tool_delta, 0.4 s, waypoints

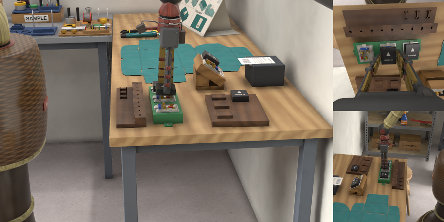R -5 521 1577, -6 100 5, -7 -6 100, 49. Base. Camera 603, 0 36 93, 100 1 0

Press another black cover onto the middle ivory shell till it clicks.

R501499515500500500491 B500500500
